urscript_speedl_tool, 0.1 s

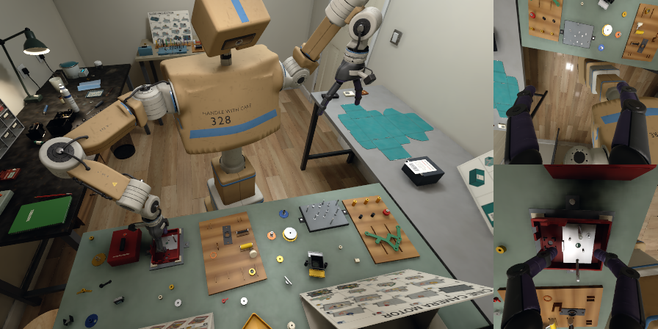R -319 834 421, 0 100 0, -19 0 98, 58, tips 0 -38 146, 0 37 147. L 297 410 666, 0 100 0, -92 0 -40, 126, tips 0 75 146, 0 -74 147. Base. Camera 888, -1 71 70, 100 1 0

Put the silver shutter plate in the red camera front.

speedl(in_tool([-0.001, 0.001, 0.054, 0.00, 0.00, 0.00]), a=5) # right
rq_move(136) # right
set_thumb([0.000, 0.000, 0.000]) # right
set_index([0.000, 0.000, 0.000]) # right
speedl(in_tool([0.000, 0.000, 0.000, 0.00, 0.00, 0.00]), a=5) # left
rq_move(0) # left
set_thumb([0.000, 0.000, 0.000]) # left
set_index([0.000, 0.000, 0.000]) # left
set_base([0.000, 0.000, 0.00])
